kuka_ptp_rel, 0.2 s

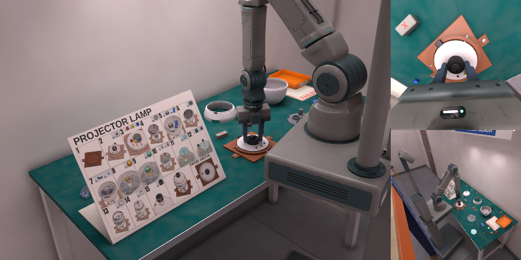R joints 11 39 0 143 19 -1 18, 350 -56 39, 0 0 -100, -74 -68 0, 43. Torso joints 590. Base. Camera -265 1092 790, 53 -70 -48, -81 -58 -5

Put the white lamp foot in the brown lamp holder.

PTP_REL {A1 0.19, A2 0.63, A3 0.20, A4 -0.21, A5 -0.02, A6 -0.42, A7 -0.02}
GRIP(32.5)
